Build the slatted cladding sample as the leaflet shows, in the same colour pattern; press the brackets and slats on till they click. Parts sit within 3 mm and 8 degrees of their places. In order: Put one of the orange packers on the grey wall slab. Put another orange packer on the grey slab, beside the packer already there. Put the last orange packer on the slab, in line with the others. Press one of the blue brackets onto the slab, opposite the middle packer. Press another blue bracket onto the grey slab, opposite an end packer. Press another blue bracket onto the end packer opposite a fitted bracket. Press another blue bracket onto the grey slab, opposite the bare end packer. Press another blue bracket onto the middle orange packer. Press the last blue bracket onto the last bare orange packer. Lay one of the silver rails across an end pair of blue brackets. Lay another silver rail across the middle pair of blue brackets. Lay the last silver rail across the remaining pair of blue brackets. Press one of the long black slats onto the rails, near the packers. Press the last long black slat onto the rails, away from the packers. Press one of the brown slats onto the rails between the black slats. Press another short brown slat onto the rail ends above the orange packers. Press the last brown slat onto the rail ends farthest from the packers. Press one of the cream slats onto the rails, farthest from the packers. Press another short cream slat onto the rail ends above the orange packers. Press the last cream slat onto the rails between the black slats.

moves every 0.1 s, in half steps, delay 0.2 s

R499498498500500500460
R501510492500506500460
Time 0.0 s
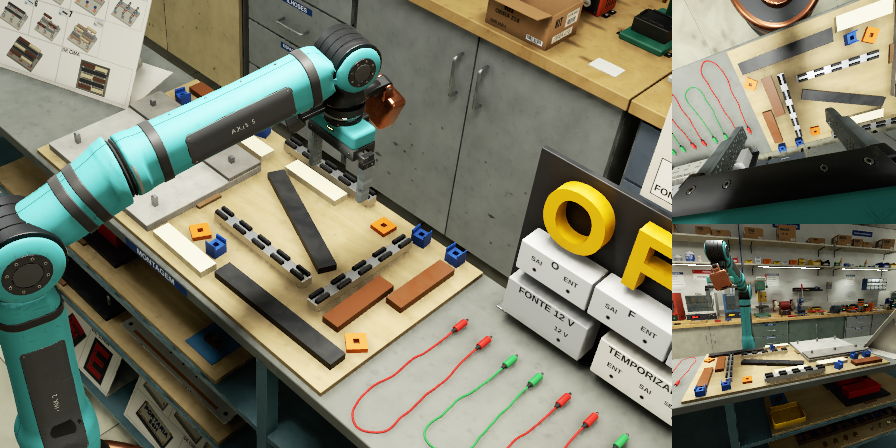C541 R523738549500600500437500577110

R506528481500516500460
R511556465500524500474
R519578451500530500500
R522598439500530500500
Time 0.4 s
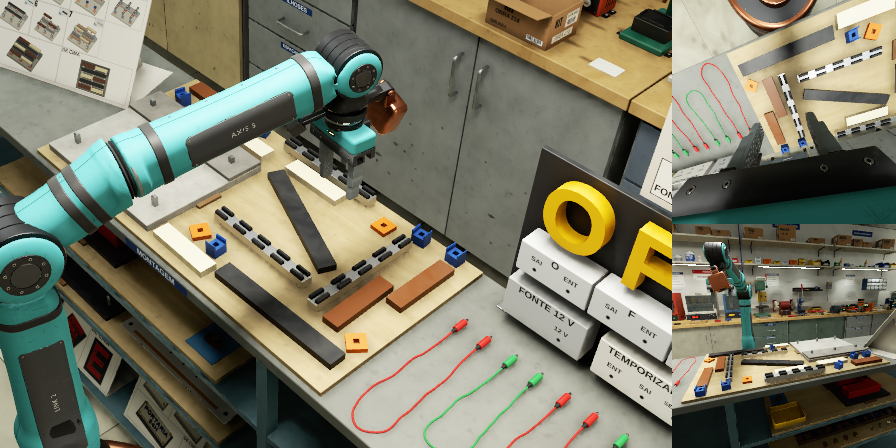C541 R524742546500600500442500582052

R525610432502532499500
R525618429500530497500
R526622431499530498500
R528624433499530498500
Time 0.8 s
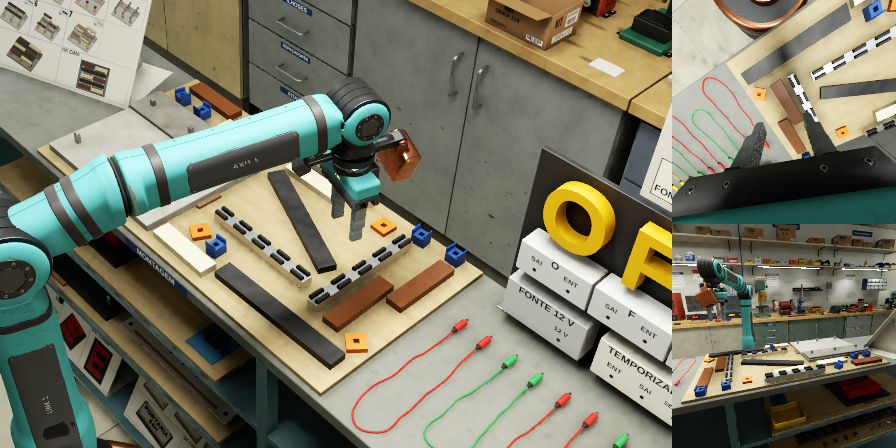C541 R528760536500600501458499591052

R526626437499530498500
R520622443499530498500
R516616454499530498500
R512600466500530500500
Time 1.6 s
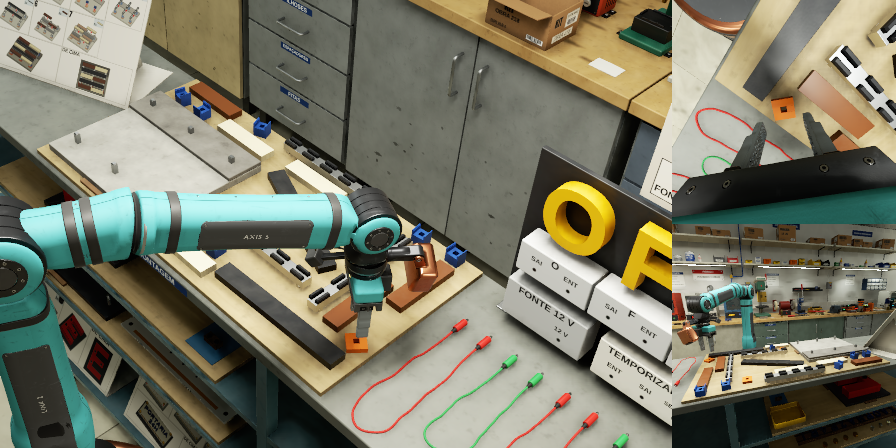C541 R535796521499600500491500600052

hold
hold
hold
hold
hold
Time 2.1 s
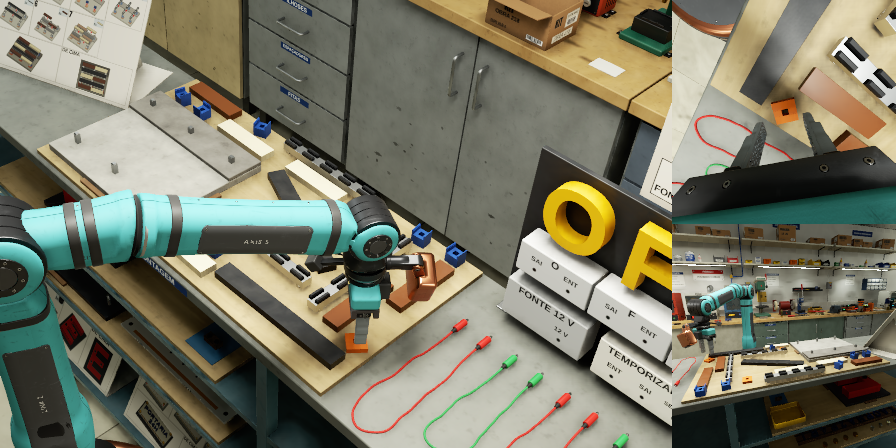C541 R535798521500600500494500600052

R497496500
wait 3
R496512501
R495528504500498500500
R495544504
R497548502
R498544501
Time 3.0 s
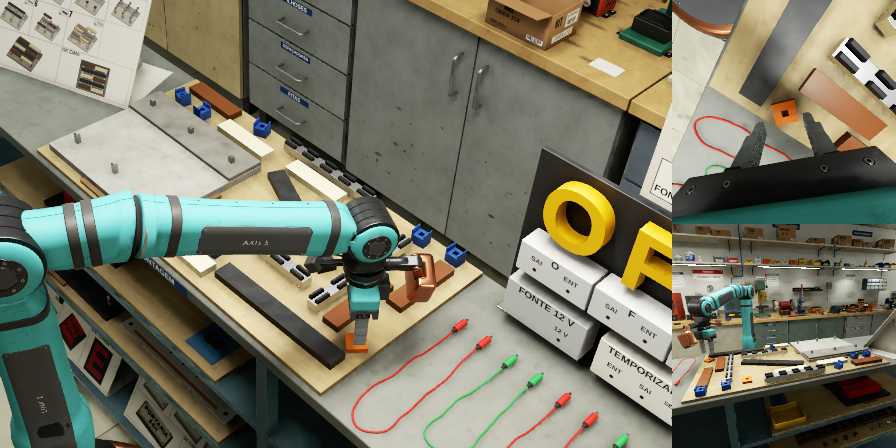C541 R535800521500600500494500600052

R497534500
R497520500
hold
hold
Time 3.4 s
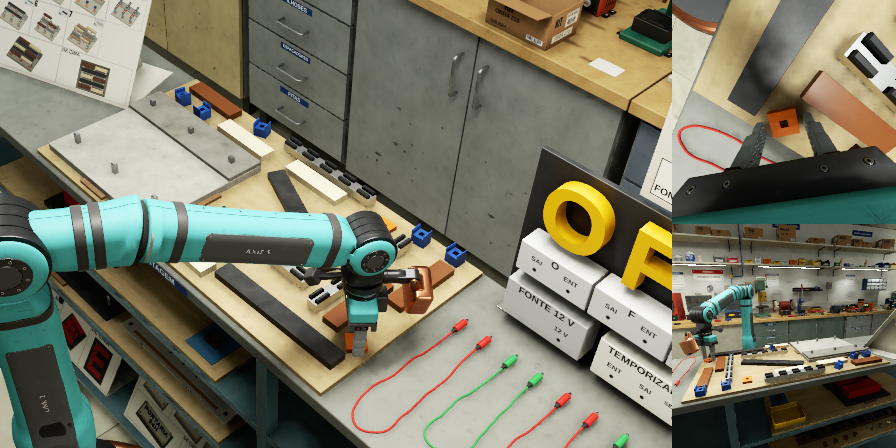C541 R535808521500600500493500600052

R497498500500500500460
R497498500500500500460
R497498500500500500460
R500498500502500499490
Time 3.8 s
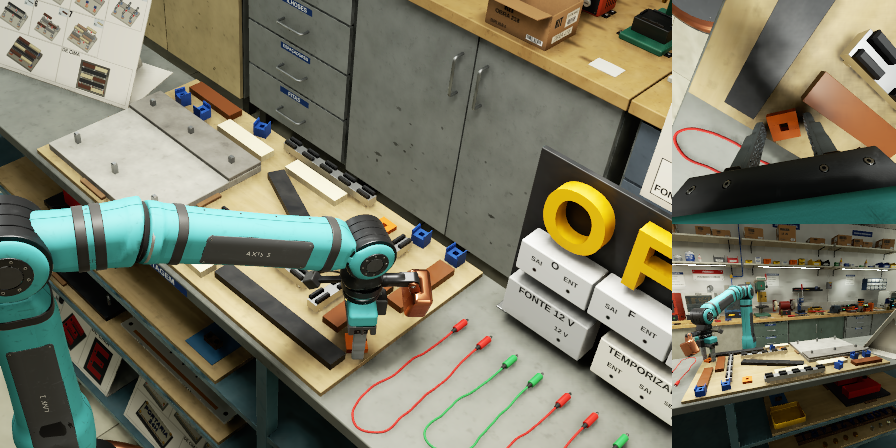C541 R534808521500600500493500600037

R500494500500500500490
R499478498500500500490
R496456501
R485430511500496500500
R472414523500492500500
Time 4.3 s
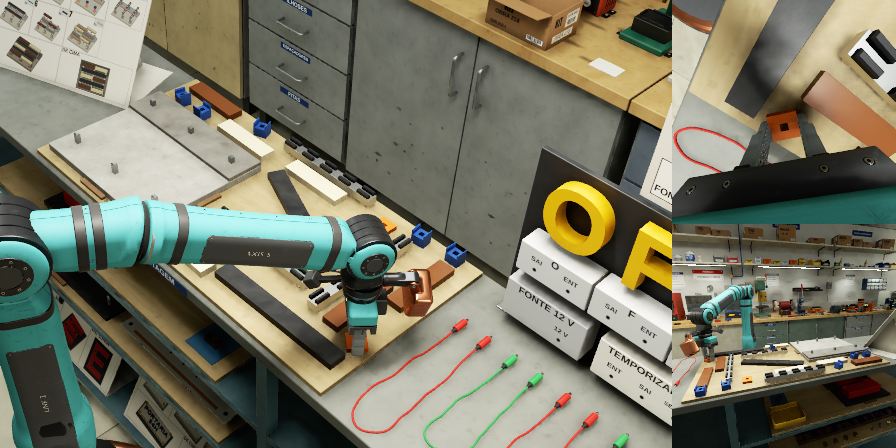C541 R535807521500600500493500600037

R446424545500488500500
R421442565500484500500
R403468581500482500500
R396484588500480500500
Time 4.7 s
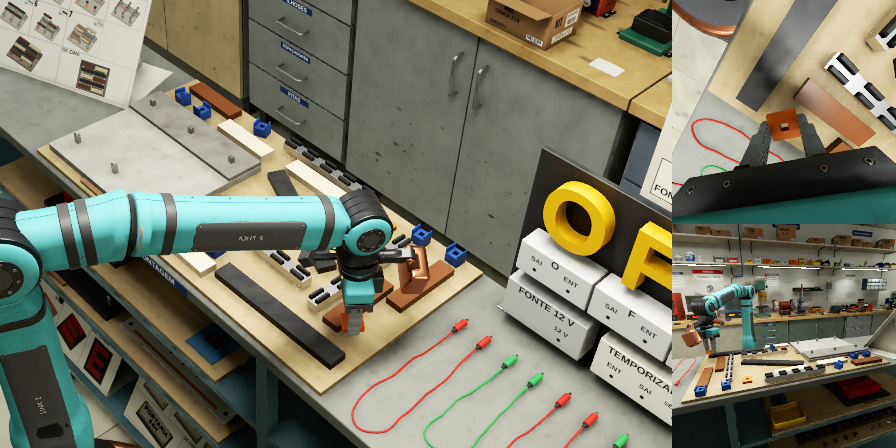C541 R529795526500600500489500599037

R393494588501480502500
R393498588503482500500
R392500589503482500500
R393500591501482502500
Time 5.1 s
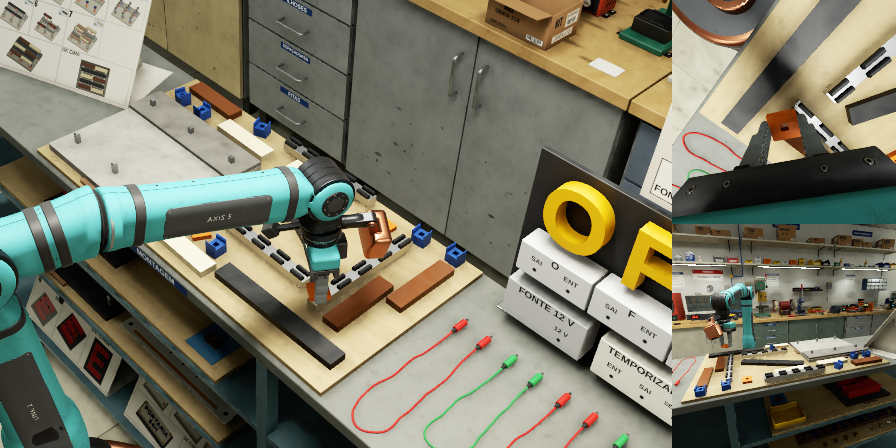C541 R513792540501600499478501597037

R393498591501480502500
R395500590501480502500
R395500590501480502500
R392500589501480502500
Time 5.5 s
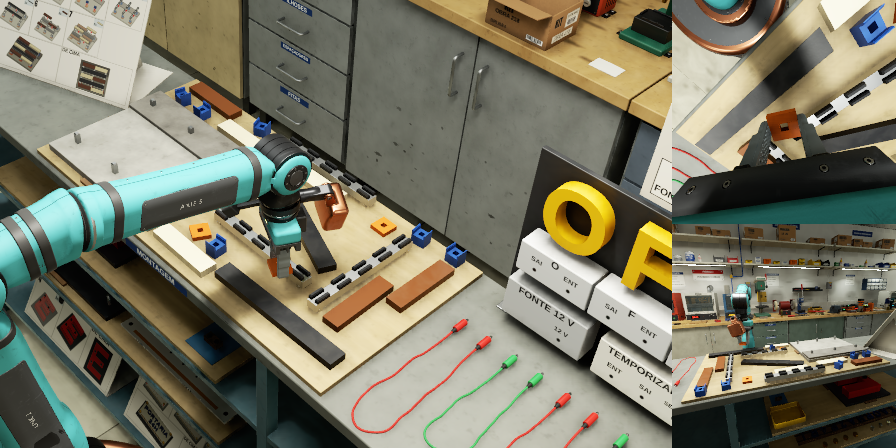C541 R495792555501600499467501594037

R393500591501482502500
R392500589502482503500
R395500590502482503500
R395498590502480503500
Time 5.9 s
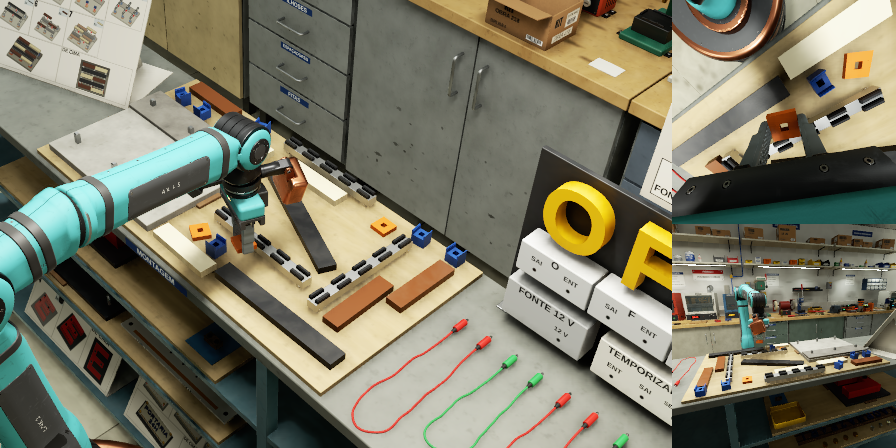C541 R477792570501600499457501590037

R393498591501480502500
R393500591501480502500
R393500591501480502500
R395500587501480502500
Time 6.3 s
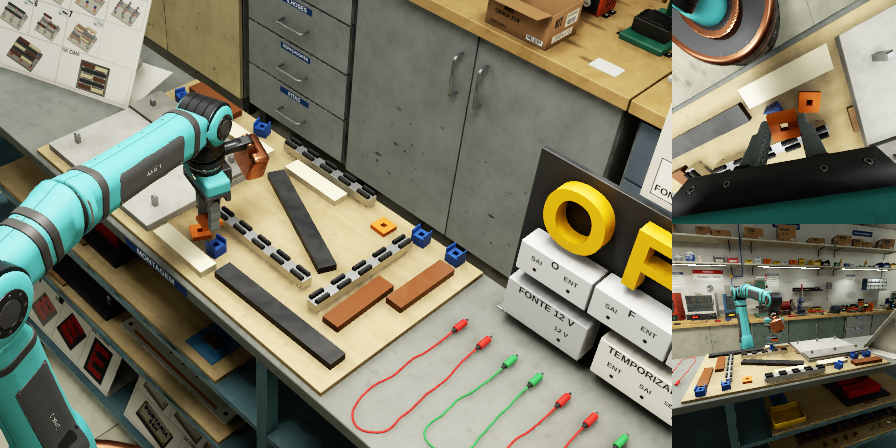C541 R460792585501600499447501585037

R401502582501482502500
R413502574501482502500
R429506559501482502500
R448508543501482502500
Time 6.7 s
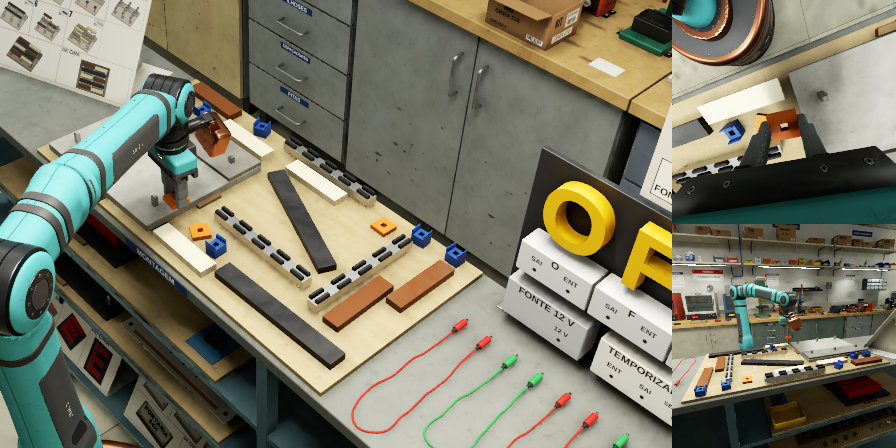C541 R443792599501600499438501578037

R469506525501486502500
R485504511
hold
hold
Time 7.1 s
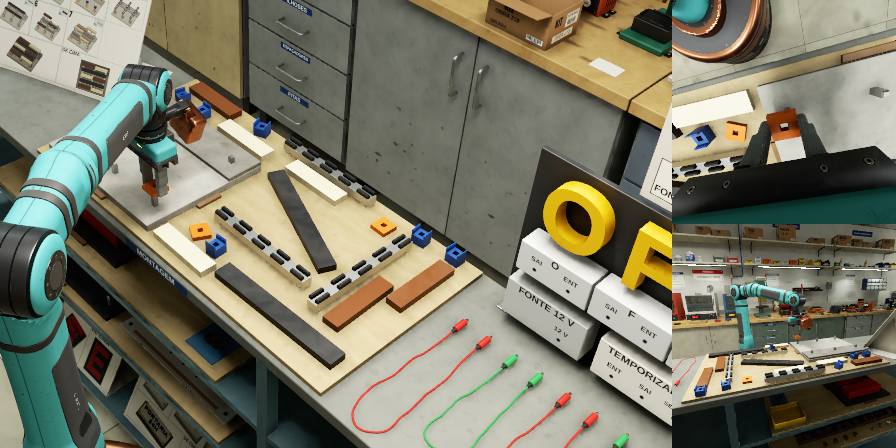C541 R435793607500600499431501572037

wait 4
R502498496
hold
hold
hold
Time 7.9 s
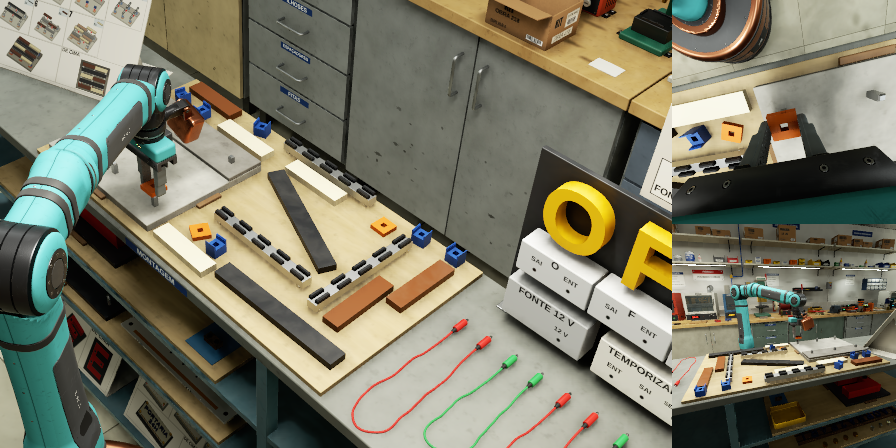C541 R435794607500600500430500572037

hold
R496504498
R496512498502502499500
R496518498
R498520497
R498524497
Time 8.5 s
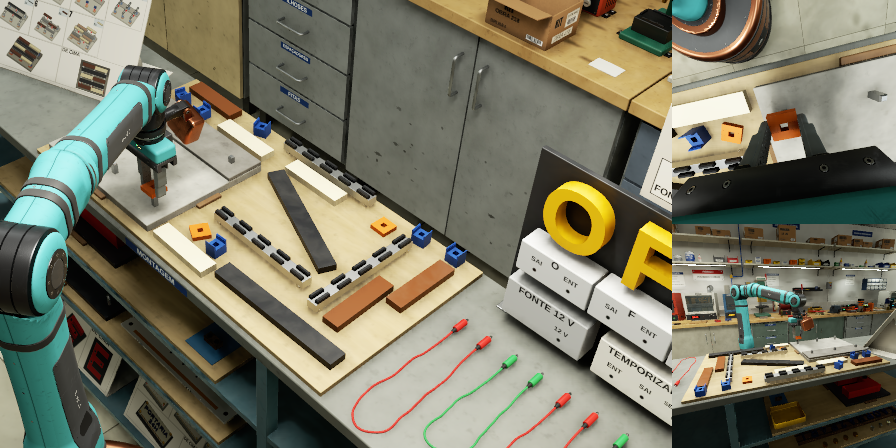C541 R434795607500600500431500572037

R499528496
R500528497
R499524498
R499520498
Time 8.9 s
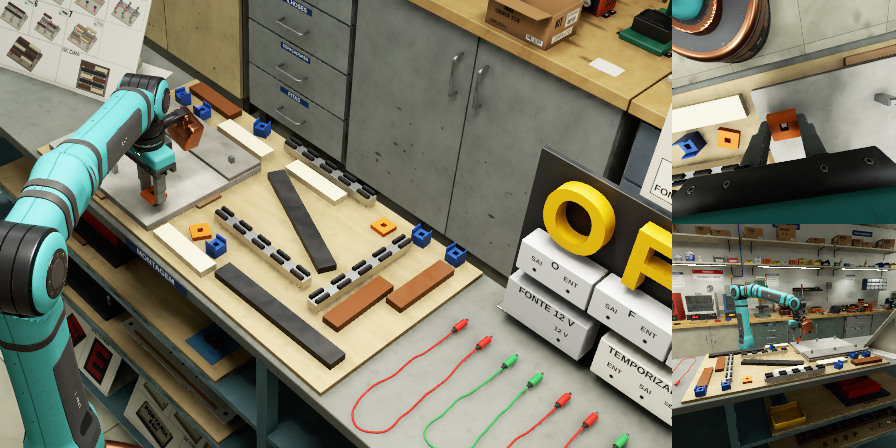C541 R434800607501600500431500572037

R499518498
R500514497
hold
hold
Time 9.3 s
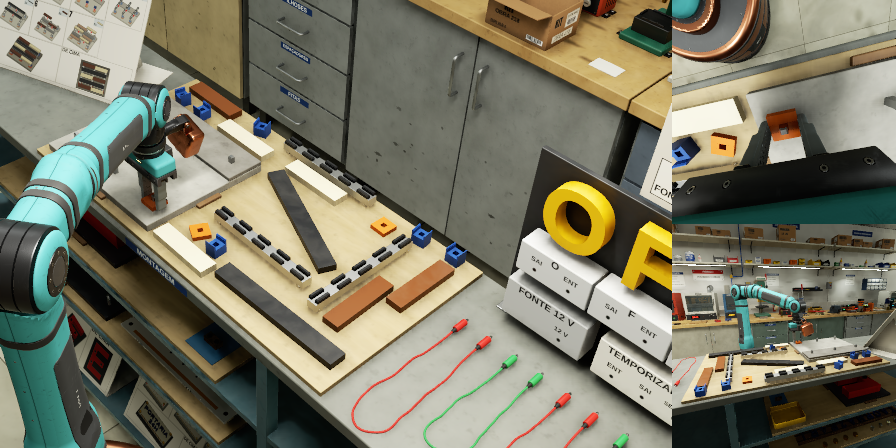C541 R434803607501600500431500572037

hold
R500500497500500500510
R500500497500500500509
R499498498
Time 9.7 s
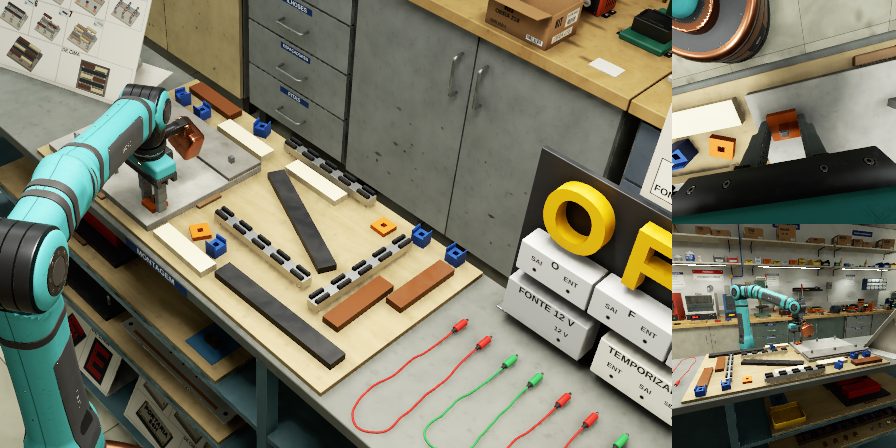C541 R434804607500600500431500572047

hold
R500486497500502500500
R504468495500508500500
R517446485500516500500
R535432474500524500500
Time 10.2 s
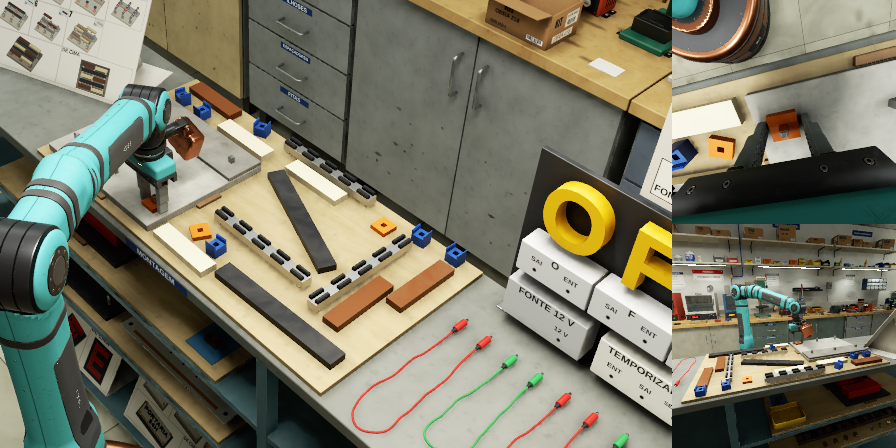C541 R434803607500600500431500573046

R561436458500530500500
R586454445500534500500
R596480437500536500506
R594500436500536500500
